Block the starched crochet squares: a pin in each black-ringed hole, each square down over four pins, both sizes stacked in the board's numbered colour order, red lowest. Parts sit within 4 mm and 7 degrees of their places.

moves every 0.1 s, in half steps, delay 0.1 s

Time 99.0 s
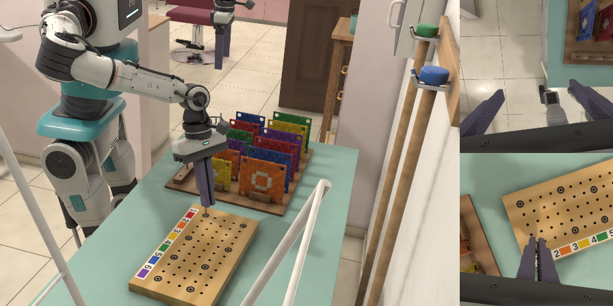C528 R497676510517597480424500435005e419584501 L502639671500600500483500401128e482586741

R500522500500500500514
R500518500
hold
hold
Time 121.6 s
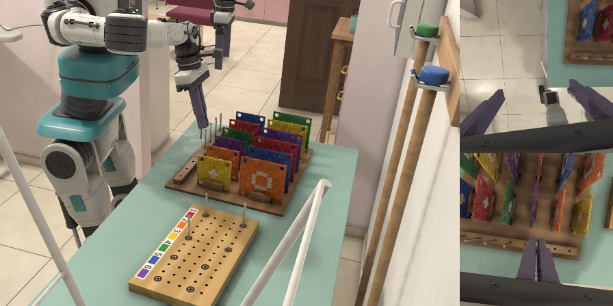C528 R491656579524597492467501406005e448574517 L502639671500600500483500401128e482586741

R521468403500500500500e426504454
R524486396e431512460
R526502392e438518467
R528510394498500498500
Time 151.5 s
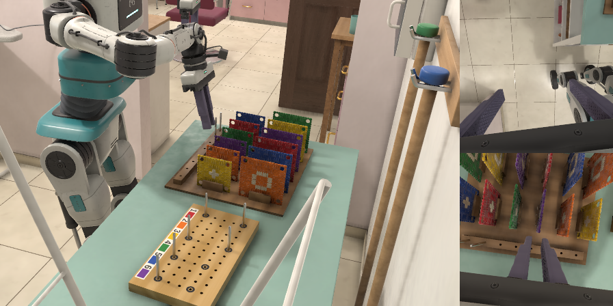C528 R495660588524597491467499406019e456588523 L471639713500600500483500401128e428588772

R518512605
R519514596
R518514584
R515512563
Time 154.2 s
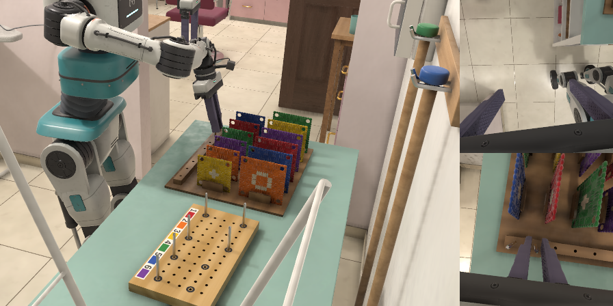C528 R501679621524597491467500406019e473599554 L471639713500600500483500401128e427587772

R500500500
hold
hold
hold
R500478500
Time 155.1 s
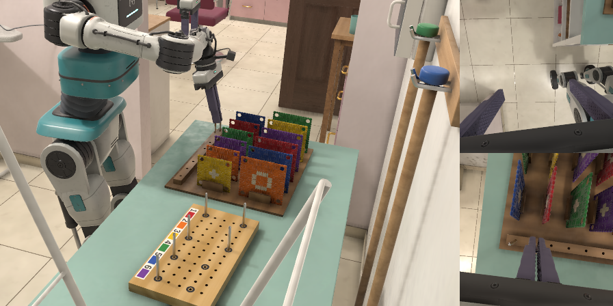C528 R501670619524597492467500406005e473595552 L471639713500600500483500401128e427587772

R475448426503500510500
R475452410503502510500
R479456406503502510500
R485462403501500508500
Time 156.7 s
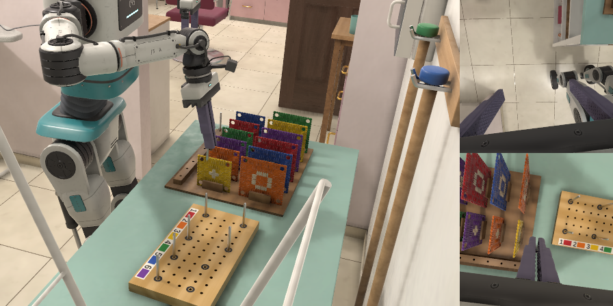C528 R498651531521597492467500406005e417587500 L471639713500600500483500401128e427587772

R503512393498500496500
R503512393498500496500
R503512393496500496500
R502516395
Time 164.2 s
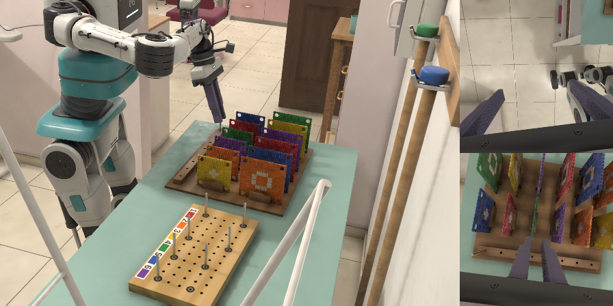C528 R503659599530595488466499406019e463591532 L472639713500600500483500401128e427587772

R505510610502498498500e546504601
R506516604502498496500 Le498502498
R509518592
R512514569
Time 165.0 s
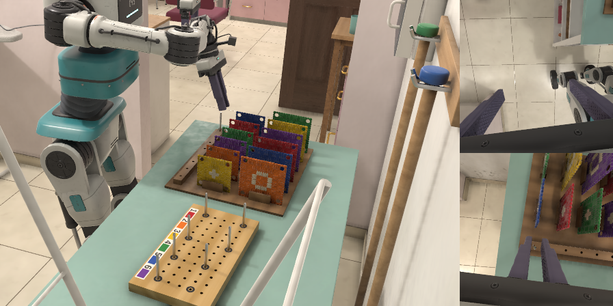C528 R506664631532594488466499406019e476595565 L471639713500600500483500401128e427587772

hold
R500502500
R500518500
R500536500
R500550500
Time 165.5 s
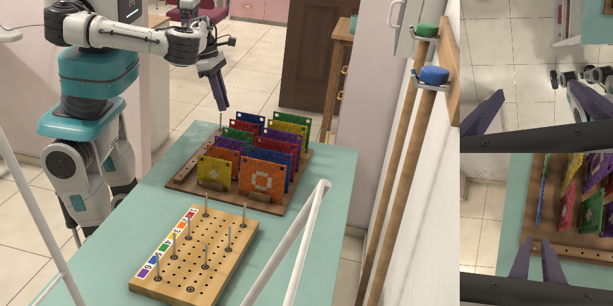C528 R506666631532594488466500406019e476595564 L471639713500600500483500401128e427587772

R500554500
R498548500
R500534500
R500518500
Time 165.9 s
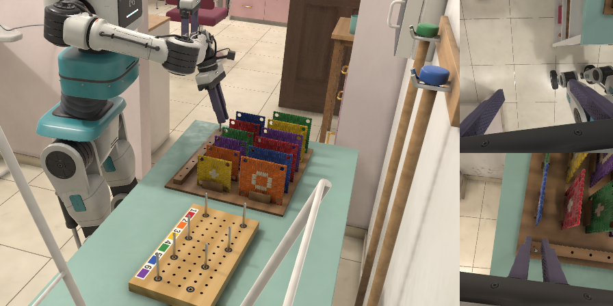C528 R506678631532594488466500406019e475602565 L472639713500600500483500401128e427587772

hold
hold
R500498500500500500481
hold
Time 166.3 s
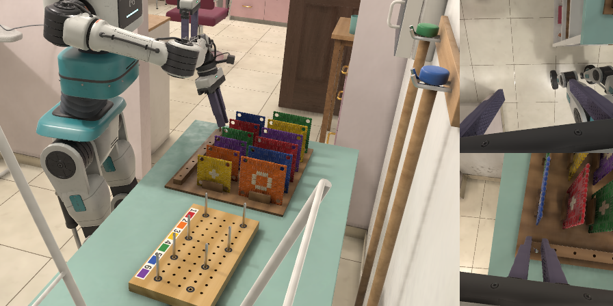C528 R506679631532594488466500406019e475603565 L471639713500600500483500401128e427587772

hold
hold
hold
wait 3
R500478500
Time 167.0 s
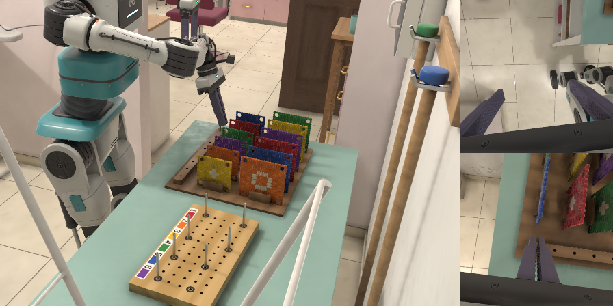C528 R506679631532594488466500406005e475603565 L471639713500600500483500401128e427587772

R500456498
R497444488
R491444473500500504500e501462472
R479450444501500508500
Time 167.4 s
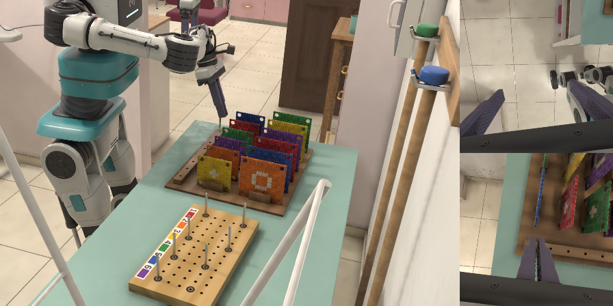C528 R505670629532594489467500406005e475599564 L471639713500600500483500401128e427587772

R472456421501500510500
R471460405499500512500
R472462401499500512500
R478466398499500510500
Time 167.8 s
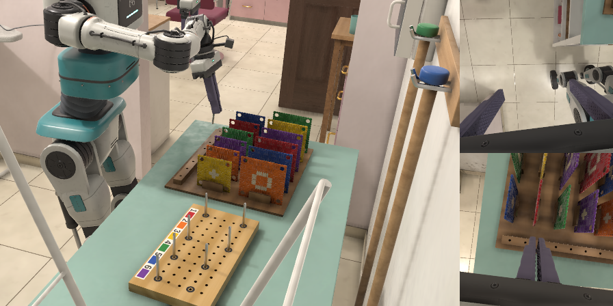C528 R500660612525596490467498406005e471593547 L472639713500600500483500401128e427587772

R481468393497500508500e449478411
R485470393e444474416
R489472393496500504500
R493476392
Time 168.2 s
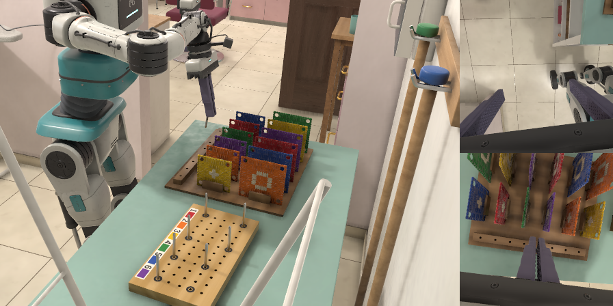C528 R496653589521597489467496406005e460588527 L472639713500600500483500401128e427587772

R497482392496502500500
R497488390
R497490390496500498500
R497496390496500498500e418492453
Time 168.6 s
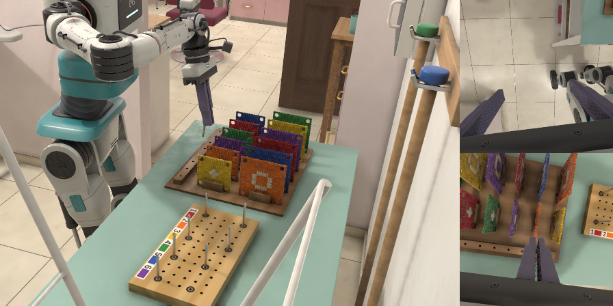C528 R495649565520597487467495406005e443587512 L472639713500600500483500401128e427587772

R497500390496500498500 Le500498498
R497502390496500496500
R497506388
R495510388496500498500
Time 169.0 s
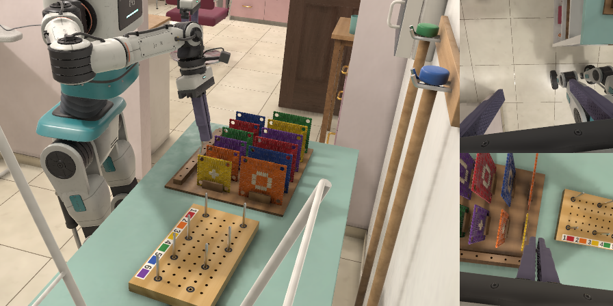C528 R494649541522596485467493406005e425586502 L472639713500600500483500401128e427587772

R495508390496500496500
R495508390496500496500
R495508390496500496500
R493506390
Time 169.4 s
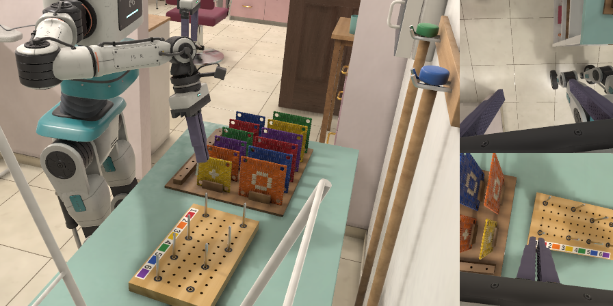C528 R493651517524596483467491406005e409588499 L471639713500600500483500401128e427587772

R493504388496500498500
R493502388496500498500
R493504390496500498500
R495506392498500496500
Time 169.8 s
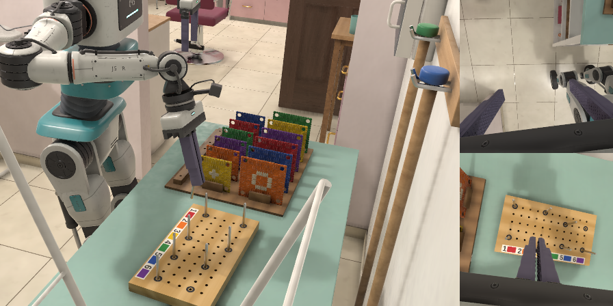C528 R491652490525595481467490406005e399588498 L471639713500600500483500401128e427587772

R495510390
R497516392502502496500
R502522395504502496500
R504532399505500493500
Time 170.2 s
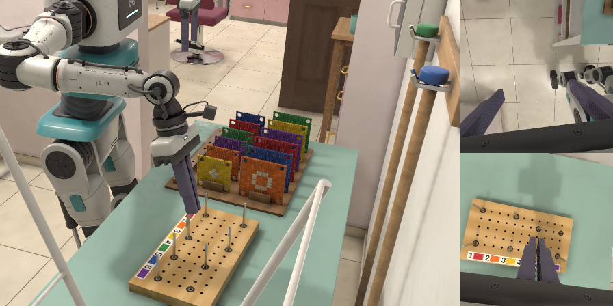C528 R490655469527595482467492406005e398589498 L471639713500600500483500401128e427587772

R507540403505500493500e538506500
R508550416507500493500e547510505
R511554436505500493500e555516504
R506554463504500496500
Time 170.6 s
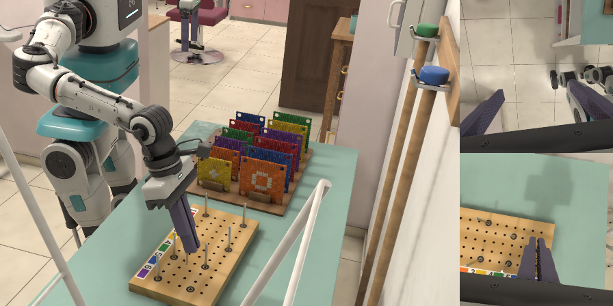C528 R491666448532594488467499406005e410592499 L471639713500600500483500401128e427587772

R504542485
R502524498
hold
hold
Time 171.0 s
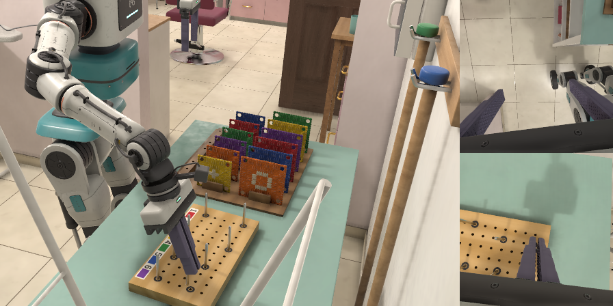C528 R492672446533594488466500406005e412594499 L472639713500600500483500401128e427587772

hold
R506508501
R510516501
R508520499
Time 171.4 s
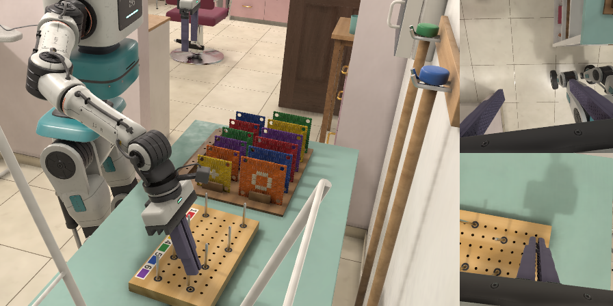C528 R493674446532594489467500406005e414594500 L471639713500600500483500401128e427587772

R502516498
R500510500
R498506500500500502500
hold
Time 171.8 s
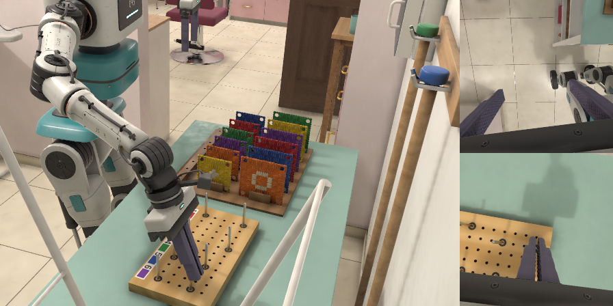C528 R494676446533594488467500406005e415595500 L472639713500600500483500401128e427587772

hold
R498512500
R498522500500500500514
R498518500
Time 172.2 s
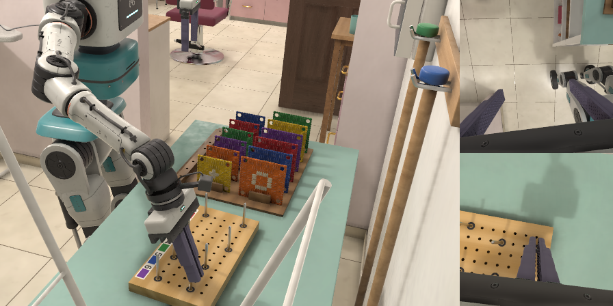C528 R494678446533594488467500406005e416596500 L471639713500600500483500401128e427587772

hold
hold
hold
hold
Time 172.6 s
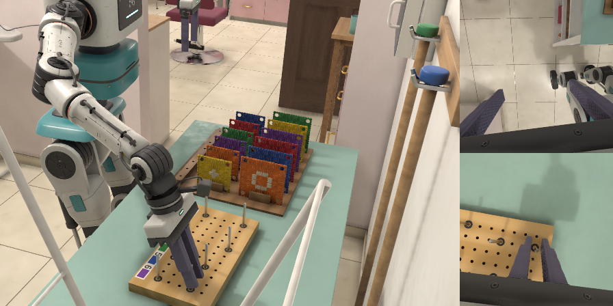C528 R493679446533594488467500406019e416597500 L471639713500600500483500401128e427587772

hold
R500476500
R500452502
R500436500
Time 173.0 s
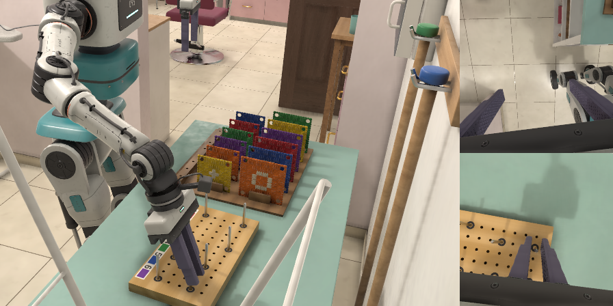C528 R493674446533594488467500406019e414595500 L472639713500600500483500401128e427587772

R500434504
R505452528500500502500
R509472555500500502506
R514484581502500504500
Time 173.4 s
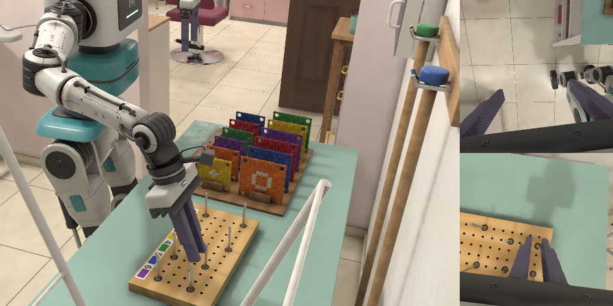C528 R494664450532594488467500406019e411592499 L471639713500600500483500401128e427587772

R516488599
R519490607502500504500e483488496
R519488609502500504500
R519488611503500506500
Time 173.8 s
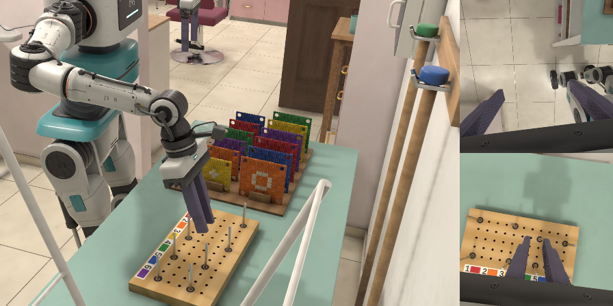C528 R498661474529595489466500406025e405589498 L471639713500600500483500401128e427587772

R517488611503500506500
R519486609504500504500
R519486609504500504500
R519486609503498506500
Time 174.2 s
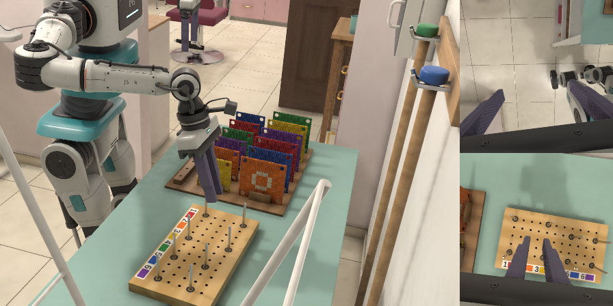C528 R502658498526596490466500406025e409589499 L471639713500600500483500401128e427587772

R519488609503498506500e545492507
R519488609502500504500e549492508
R519490609502500504500e556494512
R517492609503500506500e563494521
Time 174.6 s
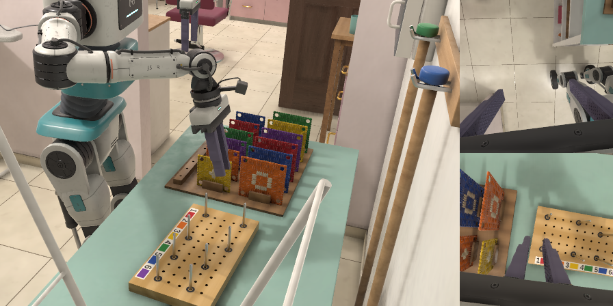C528 R506655521523597491466500406025e420588501 L471639713500600500483500401128e427587772

R519494611503500506500
R519496611502500504500
R519498609502500504500
R519502609503500506500
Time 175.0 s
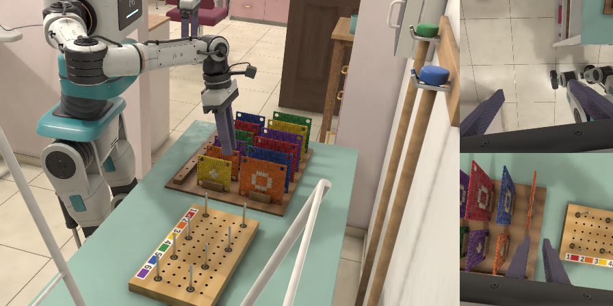C528 R510654545520598492466499406025e435587507 L471639713500600500483500401128e427587772

R519506609503500506500e576496549
R519508609503500506500e573496552
R521508608503500506500e574500562
R521510608503500506500e568502564
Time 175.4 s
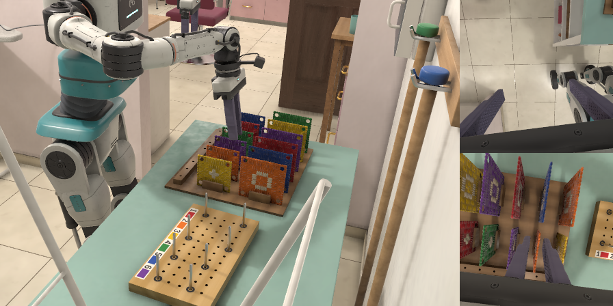C528 R515656569515599494466499406025e452587519 L471639713500600500483500401128e427587772

R519512609503500506500
R519512609503500506500
R519512607504498504500
R518510601504498504500
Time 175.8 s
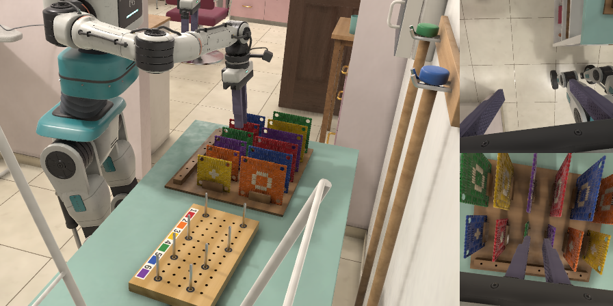C528 R518658590511599495466499406025e463588532 L472639713500600500483500401128e427587772

R519508590502500504500e539504578
R514506571e527498561
R510504547502500500500
R505502522
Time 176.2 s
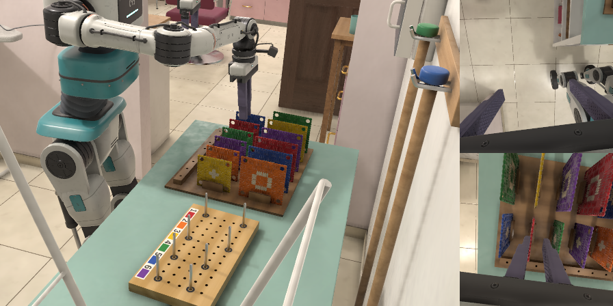C528 R521660607508600496466499406025e472589548 L471639713500600500483500401128e427587772

hold
R500500500
hold
R500502500
R500514500
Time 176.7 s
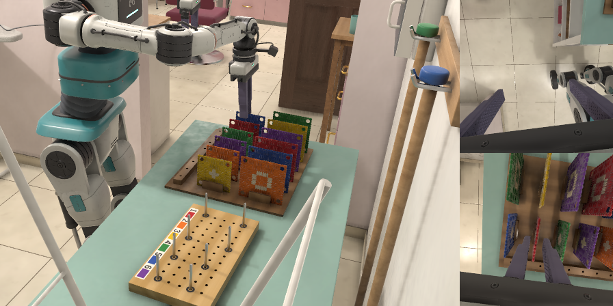C528 R522660609508600497466500406025e472590550 L472639713500600500483500401128e427587772

R500528498
R500540498
R500544498
R500538500
